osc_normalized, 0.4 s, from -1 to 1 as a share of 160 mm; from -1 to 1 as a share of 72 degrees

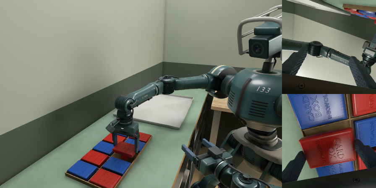R 627 -157 59, 0 -1 -100, 68 -74 1, 98. L 413 43 139, -1 -100 -1, 100 -1 0, 85. Base. Camera 817 484 549, -36 -87 -34, -92 38 0

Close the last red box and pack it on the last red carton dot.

[0.009, 0.007, -0.163, 0.000, 0.000, 0.000, -0.58, 0.000, 0.000, 0.000, 0.000, 0.000, 0.000, -0.55, 0.000, 0.000, 0.000]
